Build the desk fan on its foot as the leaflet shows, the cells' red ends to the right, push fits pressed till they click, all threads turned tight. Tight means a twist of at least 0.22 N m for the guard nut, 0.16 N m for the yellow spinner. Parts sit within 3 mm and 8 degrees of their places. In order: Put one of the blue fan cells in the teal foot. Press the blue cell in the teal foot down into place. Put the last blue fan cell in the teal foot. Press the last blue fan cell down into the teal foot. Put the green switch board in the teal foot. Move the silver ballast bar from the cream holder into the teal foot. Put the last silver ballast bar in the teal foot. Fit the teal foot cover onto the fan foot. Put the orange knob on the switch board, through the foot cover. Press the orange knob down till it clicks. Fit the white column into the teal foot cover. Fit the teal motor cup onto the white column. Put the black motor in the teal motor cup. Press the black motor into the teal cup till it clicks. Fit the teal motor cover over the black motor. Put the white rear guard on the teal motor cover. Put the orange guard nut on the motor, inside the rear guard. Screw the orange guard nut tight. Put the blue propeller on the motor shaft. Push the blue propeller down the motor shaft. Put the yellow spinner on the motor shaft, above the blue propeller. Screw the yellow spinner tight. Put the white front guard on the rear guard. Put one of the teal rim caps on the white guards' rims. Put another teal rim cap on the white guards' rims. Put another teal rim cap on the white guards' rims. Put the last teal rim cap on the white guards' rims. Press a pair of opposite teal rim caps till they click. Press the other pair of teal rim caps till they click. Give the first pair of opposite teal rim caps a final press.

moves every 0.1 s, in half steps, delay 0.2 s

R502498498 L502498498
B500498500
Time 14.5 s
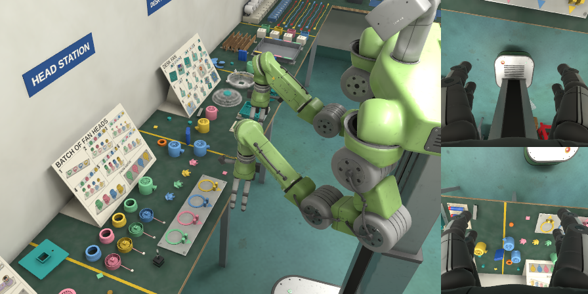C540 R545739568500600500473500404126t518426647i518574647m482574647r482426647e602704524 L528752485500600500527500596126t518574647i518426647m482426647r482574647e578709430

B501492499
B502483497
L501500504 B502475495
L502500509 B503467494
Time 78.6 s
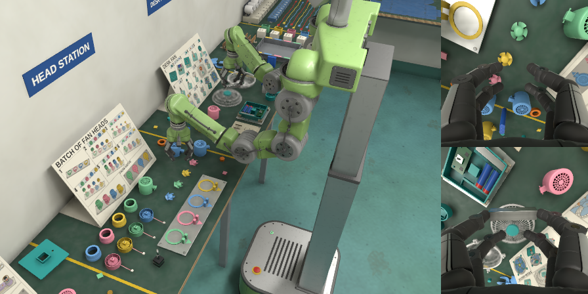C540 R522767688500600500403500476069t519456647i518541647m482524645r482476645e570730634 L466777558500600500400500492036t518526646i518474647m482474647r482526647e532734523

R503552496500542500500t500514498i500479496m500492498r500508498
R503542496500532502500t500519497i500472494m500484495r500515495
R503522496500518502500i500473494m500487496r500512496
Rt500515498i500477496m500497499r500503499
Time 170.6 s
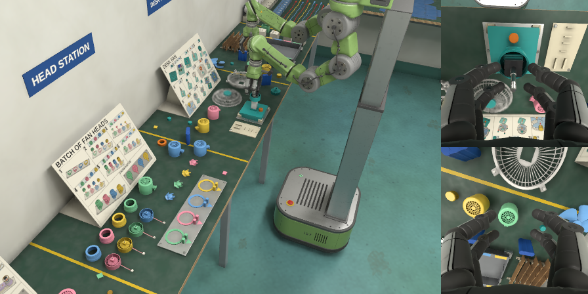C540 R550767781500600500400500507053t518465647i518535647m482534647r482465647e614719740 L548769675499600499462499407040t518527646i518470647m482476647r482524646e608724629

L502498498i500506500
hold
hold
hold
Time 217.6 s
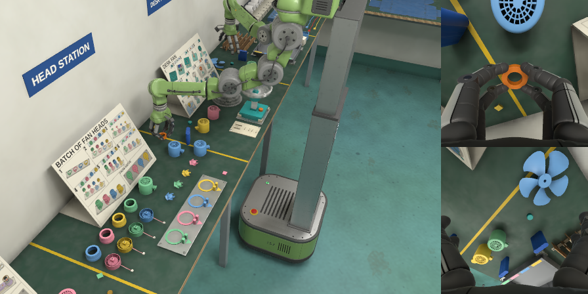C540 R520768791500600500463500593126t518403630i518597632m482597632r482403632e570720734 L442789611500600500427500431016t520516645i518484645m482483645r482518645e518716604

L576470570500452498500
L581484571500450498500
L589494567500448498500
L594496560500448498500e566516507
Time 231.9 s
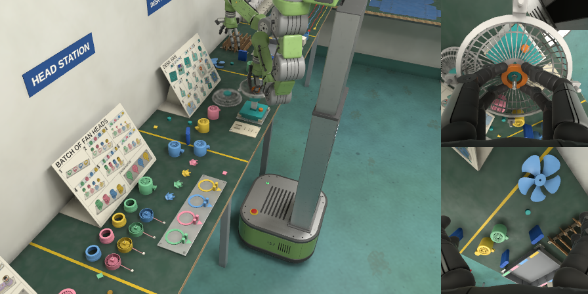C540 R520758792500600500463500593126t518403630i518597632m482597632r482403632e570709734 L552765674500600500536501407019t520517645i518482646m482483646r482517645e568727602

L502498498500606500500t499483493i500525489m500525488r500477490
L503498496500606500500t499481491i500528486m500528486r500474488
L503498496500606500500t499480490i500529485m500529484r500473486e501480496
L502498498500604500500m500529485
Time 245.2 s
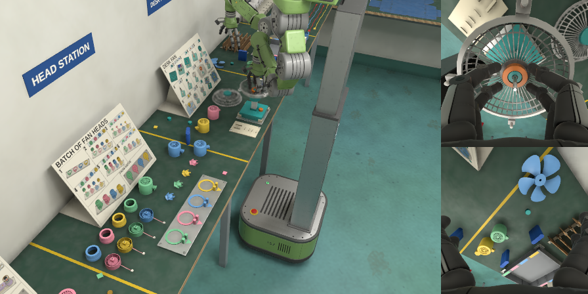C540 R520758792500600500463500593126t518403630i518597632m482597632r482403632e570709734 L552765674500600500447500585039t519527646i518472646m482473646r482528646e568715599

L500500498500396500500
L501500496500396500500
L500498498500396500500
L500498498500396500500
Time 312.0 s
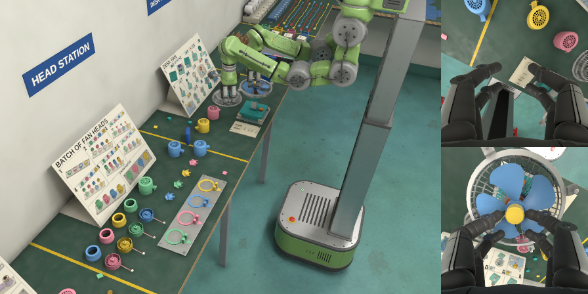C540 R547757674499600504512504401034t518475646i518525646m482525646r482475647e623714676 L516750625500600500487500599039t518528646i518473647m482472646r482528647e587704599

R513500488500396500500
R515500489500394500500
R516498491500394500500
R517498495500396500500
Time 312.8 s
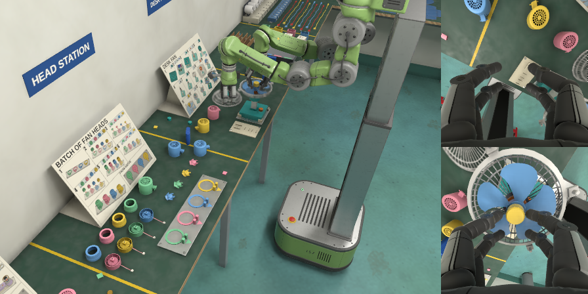C540 R552757670496600499599504515034t518475646i518525646m482525646r482475647e630711676 L516750625500600500487500599039t518528646i518473647m482472646r482528647e586704599

R514500511500396500500
R514500511500396500500
R510498512500394500500
R507498516500396500500
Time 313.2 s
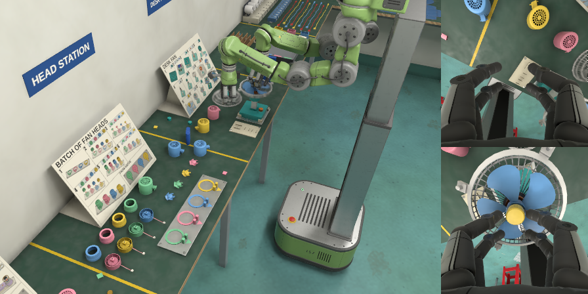C540 R555757672498600496558504581034t518475646i518525646m482525646r482475647e632708677 L516750625500600500487500599039t518528646i518473647m482472646r482528647e586704599

R505498515500402500500
R502498513500416500500
R500498508500440500500
R501500504500472500500
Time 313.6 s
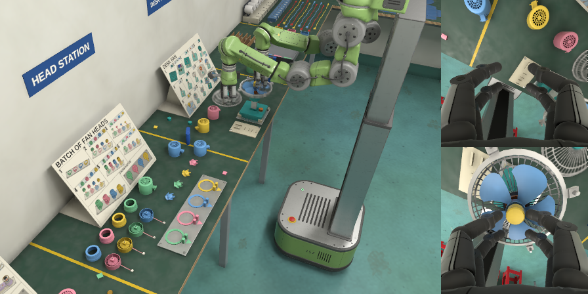C540 R556757675502600496486504599034t518475646i518525646m482525646r482475647e632704678 L516750625500600500487500599039t518528646i518473647m482472646r482528647e586704599

hold
hold
hold
Rt500505500i500495500m500495500r500505500
Rt500510500i500489500m500490500r500511500
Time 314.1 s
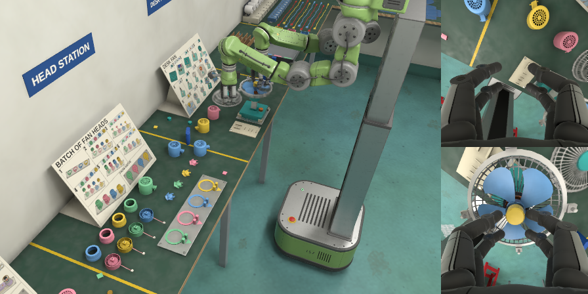C540 R556757676503600496467504594034t518475646i518525646m482525646r482475647e632703678 L516750625500600500487500599039t518528646i518473647m482472646r482528647e586704599

Rt500503500i500495499m500495499r500505499
Rt500508497i500486495m500487495r500514495
Rt500515493i500475489m500478490r500522489
Rt500520490i500470485m500474487r500526486
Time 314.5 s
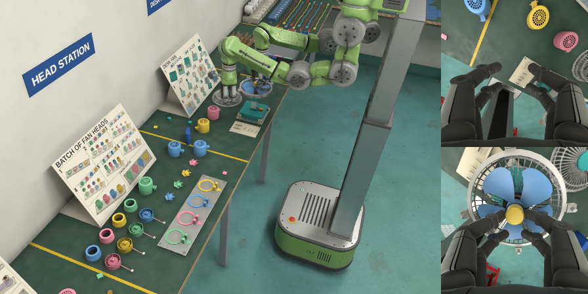C540 R556757676502600496467504594025t518480647i518521647m482518646r482483646e632703678 L516750625500600500487500599039t518528646i518473647m482472646r482528647e586704599

R503496496500516500500t500519491i500471486m500482491r500517491
R504496491500546500500t500522491i500468485m500483492r500517492
R503496486500574502500
R501496486500592502500
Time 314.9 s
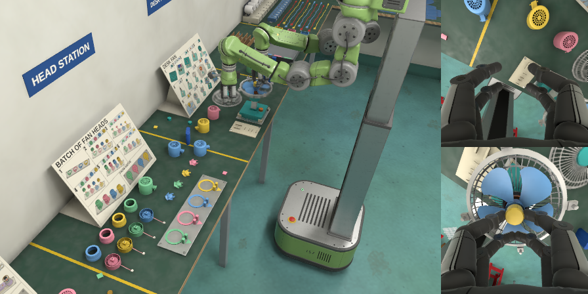C540 R556758675503600496477504597021t518482645i518519645m482506641r482495640e632703678 L516750625500600500487500599039t518528646i518473647m482472646r482528647e587704599

R499496485500602500500
R495496485500604500500
R491496486500604500500
R490496490500606502500
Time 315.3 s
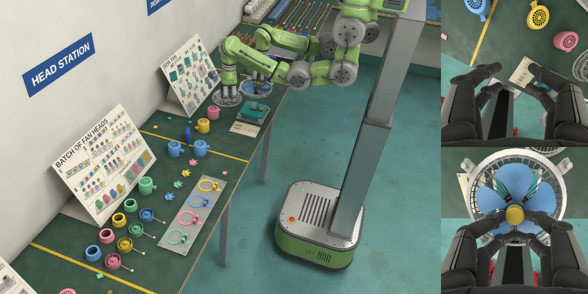C540 R556758672499600496546504589020t518483646i518519646m482506642r482495641e633707677 L516750625500600500487500599039t518528646i518473647m482472646r482528647e587704599

R489496492500606502500
R487496495500606500500
R486496499500604500500
R485496501502604500500
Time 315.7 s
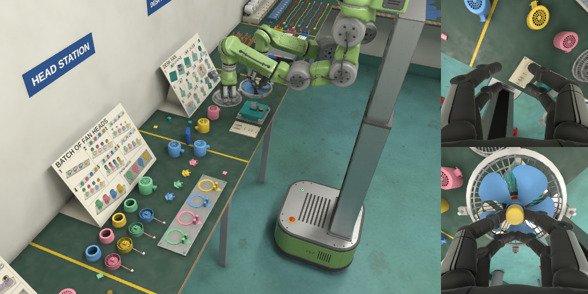C540 R553758670497600498596504529020t518483646i518519646m482506642r482495641e631711676 L516750625500600500487500599039t518528646i518473647m482472646r482528647e586704599

R487496504502606500500
R489498506500606502500
R490496510500604502500
R491496513502604500500
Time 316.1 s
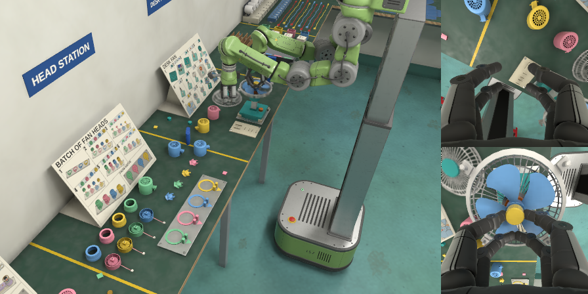C540 R549758671496600501587504451020t518483646i518519646m482506642r482495641e627713676 L516750625500600500487500599039t518528646i518473647m482472646r482528647e587704599

R493498515502606500500
R497496516500606500500
R501496516500604500500
R505498517500604500500
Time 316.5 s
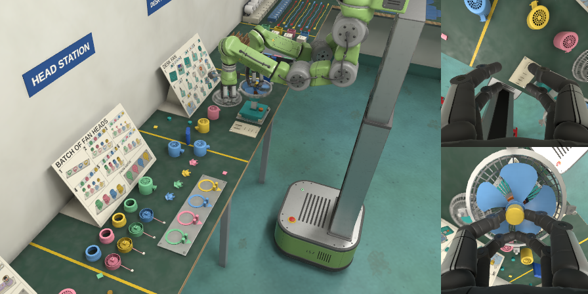C540 R547758674498600504526504404020t518483646i518519646m482506642r482495641e624715676 L516750625500600500487500599039t518528646i518473647m482472646r482528647e587704599

R509498516500606500500
R511496515500606500500
R512496513500604498500
R515496509500604498500
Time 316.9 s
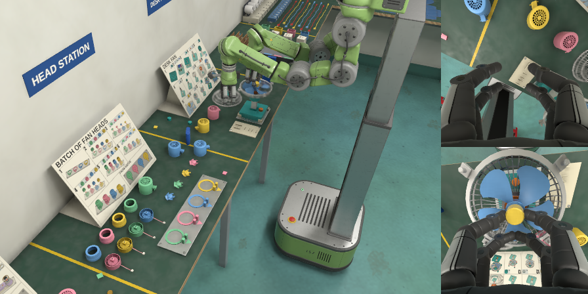C540 R548758677501600504449504414020t518483646i518519646m482506642r482495641e622716677 L516750625500600500487500599039t518528646i518473647m482472646r482528647e587704599

R517496507500604500500
R518496504500606500500
R516496501500598500500
R515496499500584500500
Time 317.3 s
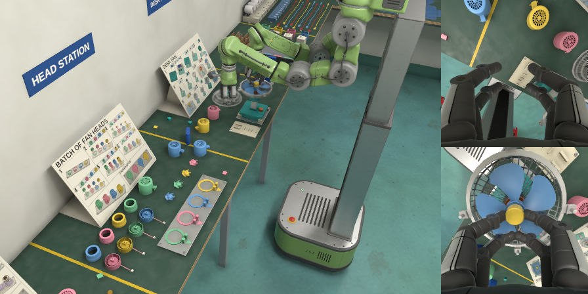C540 R551758679504600502403504476020t518483646i518519646m482506642r482495641e622718678 L515750625500600500487500599039t518528646i518473647m482472646r482528647e587704599

R513496498500560500500t500511496i500483494m500491496r500509496
R506496499500528500500t500501500i500499500m500499500r500501500
Rt500499500i500501500m500501500r500499500
Rt500499500i500501500m500501500r500499500
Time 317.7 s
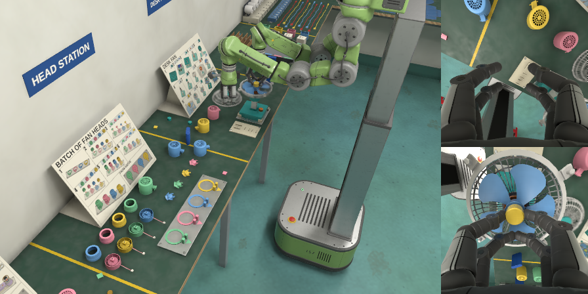C540 R553758679504600500405504531021t518482646i518520646m482506642r482495642e624720678 L516750625500600500487500599039t518528646i518473647m482472646r482528647e587704599

Rt500499499i500501499m500502499r500498499
Rt500498499i500502499
Rt500494500i500506500m500511502r500488502
Rm500513504r500486504
Rt501497501i500502501m500513504r500486504
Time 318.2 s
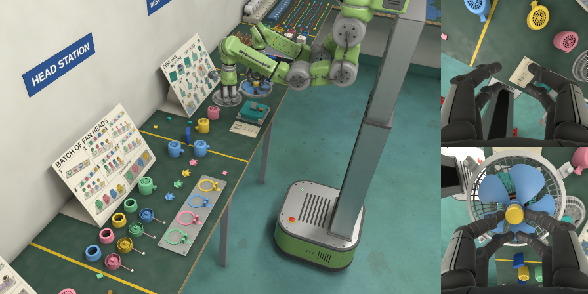C540 R553757679504600500405504531028t518479646i518522646m482509642r482492642e624720678 L516750625500600500487500599039t518528646i518473647m482472646r482528647e587704599

Rt501500500i500499500
R502500500500484500500m500505501r500495501
R496500501500454500500i500499500r500497501
R491498502500426500500
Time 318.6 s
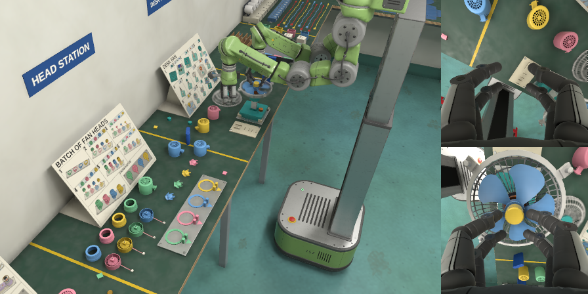C540 R553757679504600500404504529035t519475647i518526647m482523646r482478646e624720678 L516750625500600500487500599039t518528646i518473647m482472646r482528647e587704599

R488498500500408500500
R488498498500398500500
R489498494500396500500
R490498490500396500500
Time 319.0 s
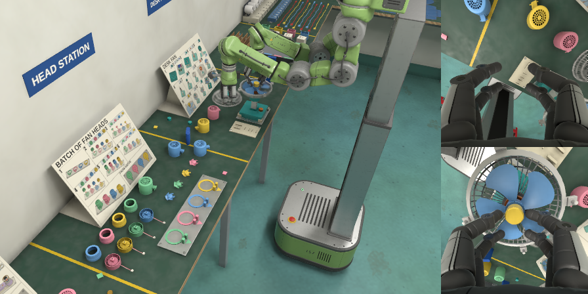C540 R551758679504600502402504481034t519475646i518525647m482524646r482475647e622718678 L516750625500600500487500599039t518528646i518473647m482472646r482528647e587704599

R490498488500396500500
R495498487500396500500
R496498487500396500500
R501500486500396500500
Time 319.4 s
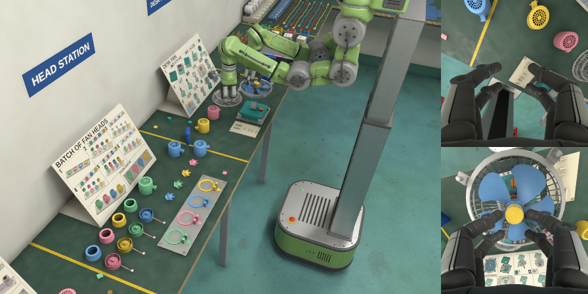C540 R548757677502600504454504411034t519475646i518525647m482525646r482475647e621716677 L516750625500600500487500599039t518528646i518473647m482472646r482528647e587704599

R503498484500396502500
R507498485500394502500
R509498485500394500500
R511500488500396500500
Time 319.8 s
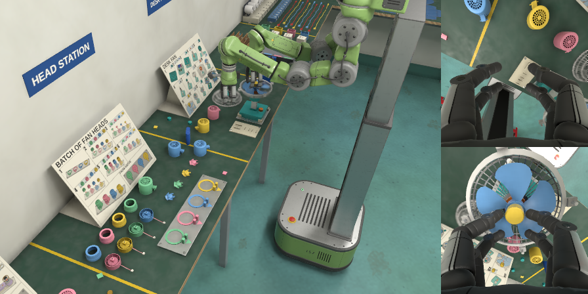C540 R547757673498600504532504405034t519475646i518525647m482525646r482475647e623715676 L516750625500600500487500599039t518528646i518473647m482472646r482528647e587704599

R515500489500396500500
R516498493500394500500
R517498495500394500500
R517498497500396500500
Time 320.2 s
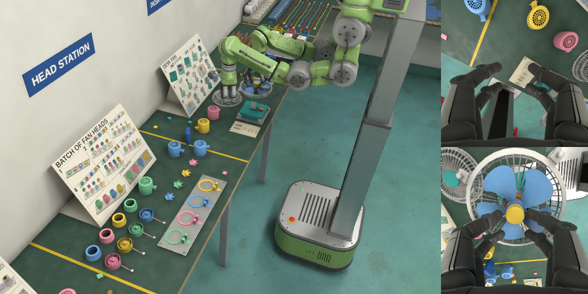C540 R550757671496600501590504457034t519475646i518525647m482525646r482475647e627713676 L516750625500600500487500599039t518528646i518473647m482472646r482528647e586704599

R518498502500396500500
R517500506500396500500
R517500507500396500500
R515500509500396500500
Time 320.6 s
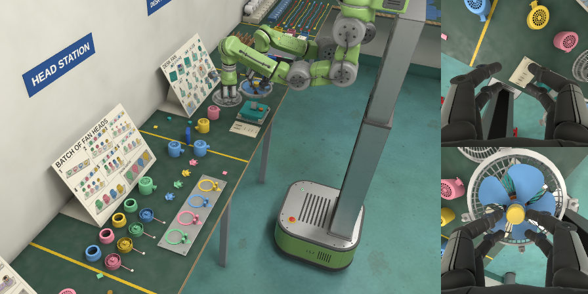C540 R553757670496600498594504535034t519475646i518525647m482525646r482475647e630711676 L516750625500600500487500599039t518528646i518473647m482472646r482528647e586704599

R512498513500396500500
R509498514500394500500
R507500514500394500500
R505498515500402500500
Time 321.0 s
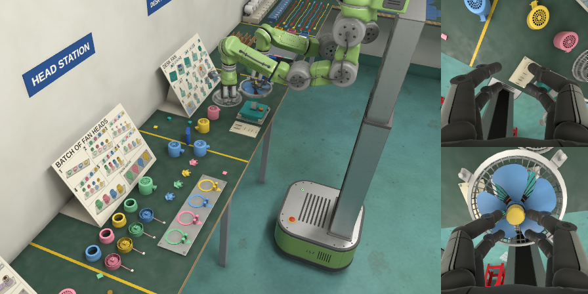C540 R556757672499600496541504591034t519475646i518525647m482525646r482475647e632708677 L516750625500600500487500599039t518528646i518473647m482472646r482528647e586704599

R504498513500416500500
R502498509500442500500
R501500504500472500500
hold
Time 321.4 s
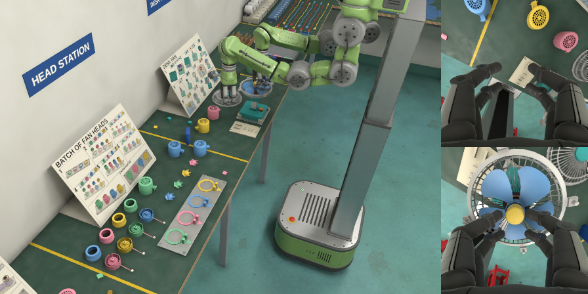C540 R556757675502600496474504596034t519475646i518525647m482525646r482475647e632704678 L516750625500600500487500599039t518528646i518473647m482472646r482528647e586704599

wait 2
Rt500505500i500494500m500495500r500506500
Rt500511500i500489500m500490500r500511500
Rt500503499i500495498m500496499r500505498
Rt500509497i500486495m500487496r500514495
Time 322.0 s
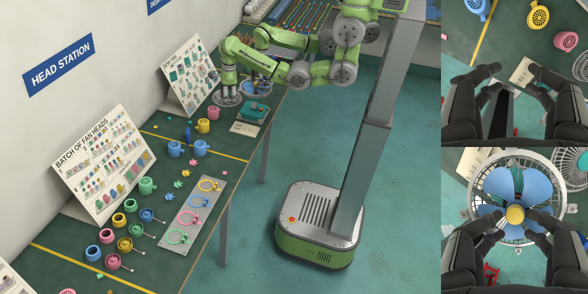C540 R556758676502600496467504594032t519476646i518524647m482524646r482476647e632704678 L516750625500600500487500599039t518528646i518473647m482472646r482528647e586704599

R502498498t500516492i500475488m500478489r500522489
Rt500521490i500469485m500473486r500526486
R503496496500518500500t500520491m500482491r500518491
R504494493500546500500t500522491i500468485m500483492r500516492
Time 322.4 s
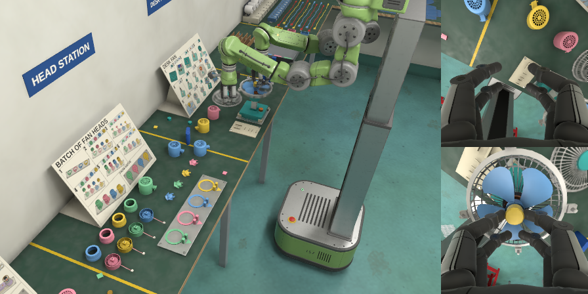C540 R556758676502600496467504594021t519482646i518519646m482509642r482492642e632704678 L516750625500600500487500599039t518528646i518473647m482472646r482528647e586704599

R502494488500572502500
R501496484500592502500
R499496484500602500500r500517491
R495496485500606500500
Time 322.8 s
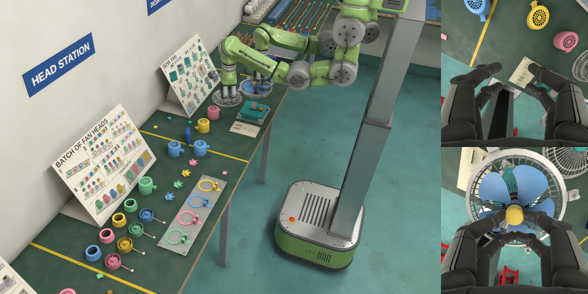C540 R556758674501600496499504600020t519482646i518518646m482506641r482495641e632706678 L516750625500600500487500599039t518528646i518473647m482472646r482528647e587704599

R492496488500606502500
R490496490500604502500
R487496491500604500500
R487496493500606500500
